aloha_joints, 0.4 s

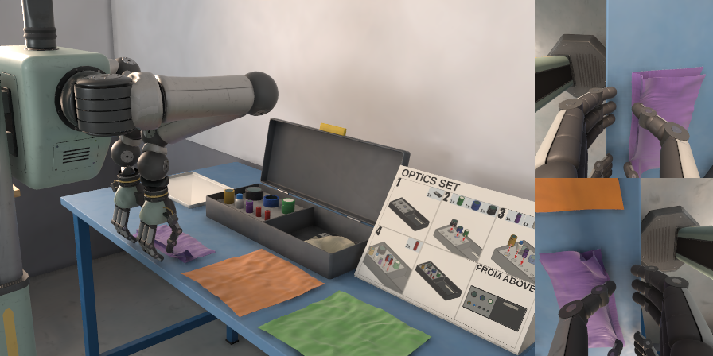R joints 92 12 -120 134 -69 -22 32, 289 -70 30, 7 0 -100, -100 5 -7, 22, tips 0 -21 145, 23 19 147, 0 19 147, -23 19 147. L joints 89 15 -117 134 -71 -23 22, 298 73 30, 7 -1 -100, 100 -5 7, 22, tips 0 21 145, 23 -19 147, 0 -19 147, -23 -19 147. Torso joints 790. Base. Camera -431 -1202 647, 66 69 -30, 72 -69 2
[1.561, 0.270, -2.042, 2.333, -1.248, -0.400, 0.390, 0.17, 0.000, 0.021, 0.145, 0.023, -0.019, 0.147, 0.000, -0.019, 0.147, -0.023, -0.019, 0.147, 1.608, 0.207, -2.092, 2.346, -1.200, -0.388, 0.557, 0.17, 0.000, -0.021, 0.145, 0.023, 0.019, 0.147, 0.000, 0.019, 0.147, -0.023, 0.019, 0.147, 0.790, 0.000, 0.000, 0.000]

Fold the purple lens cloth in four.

[1.632, 0.323, -1.958, 2.340, -1.257, -0.211, 0.347, 0.23, 0.000, 0.024, 0.145, 0.023, -0.023, 0.147, 0.000, -0.022, 0.147, -0.023, -0.023, 0.147, 1.682, 0.285, -2.010, 2.361, -1.197, -0.209, 0.494, 0.23, 0.000, -0.024, 0.145, 0.023, 0.022, 0.147, 0.000, 0.023, 0.147, -0.023, 0.023, 0.147, 0.790, 0.000, 0.000, 0.000]
